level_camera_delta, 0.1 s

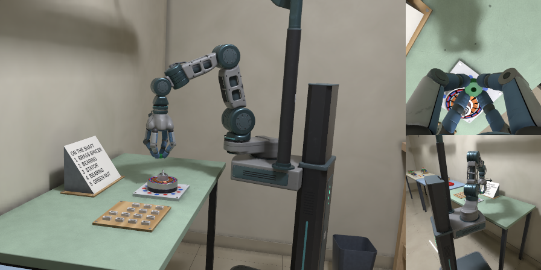R -157 330 1499, 1 100 0, 96 -1 -29, 23, tips 0 -20 157, 21 0 157, 0 21 158, -21 0 157. Base. Camera 456, 1 16 99, 100 -5 0

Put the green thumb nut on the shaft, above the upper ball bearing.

R511501455499482500486t500519490i473500484m500469482r529500483 B500500500
